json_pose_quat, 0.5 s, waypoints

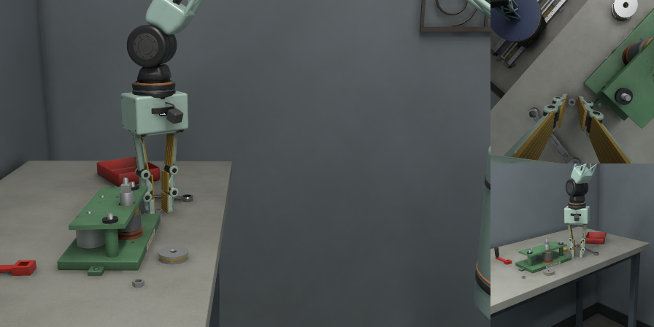R 403 -724 24, 0 0 -100, 94 -33 0, 28. Base. Camera 1315 198 440, -78 -58 -25, -60 80 0
{"arm": {"position": [0.403, -0.724, 0.024], "rotation": [0.001, 0.815, 0.579, -0.001], "gripper": 0.028}, "base": [0.000, 0.000, 0.000]}

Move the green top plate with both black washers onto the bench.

{"arm": {"position": [0.405, -0.723, 0.071], "rotation": [-0.002, 0.815, 0.580, -0.001]}}
